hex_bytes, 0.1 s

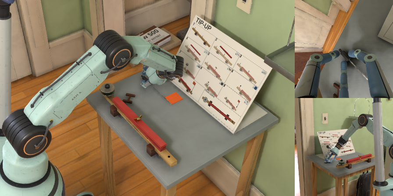R 2 1250 1468, -41 71 58, 41 71 -58, 27, tips 0 -21 147, 19 11 146, -19 11 147. Base. Camera 1274, 0 68 73, 100 0 0

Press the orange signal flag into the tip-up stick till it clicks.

7FF80981A800800800CFD800800800800800800800800800800800800
